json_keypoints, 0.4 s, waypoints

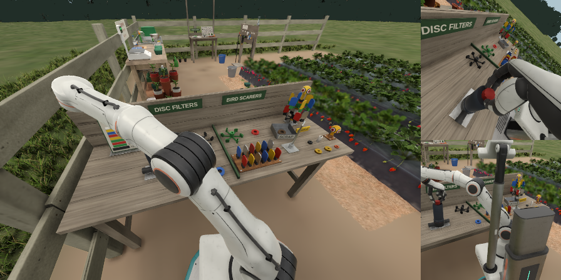R 516 411 232, 1 1 -100, 37 -93 0, 30, tips 16 40 176, 35 90 177, 10 93 178, -14 61 80, -32 59 72. Base. Camera 25 154 670, 73 -4 -68, -6 -100 0
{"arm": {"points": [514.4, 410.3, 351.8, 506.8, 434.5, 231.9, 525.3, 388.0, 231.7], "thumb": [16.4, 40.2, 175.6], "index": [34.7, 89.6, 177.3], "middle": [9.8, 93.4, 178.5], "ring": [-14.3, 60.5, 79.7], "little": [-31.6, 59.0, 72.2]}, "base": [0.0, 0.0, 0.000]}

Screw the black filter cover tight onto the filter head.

{"arm": {"points": [511.6, 410.7, 354.2, 503.5, 436.0, 234.3, 521.9, 387.4, 234.1], "thumb": [16.7, 38.7, 175.8], "index": [35.4, 91.5, 177.7], "middle": [9.7, 94.8, 178.7], "ring": [-14.7, 60.8, 79.6], "little": [-31.1, 59.0, 72.0]}, "base": [-0.1, 0.0, 0.000]}
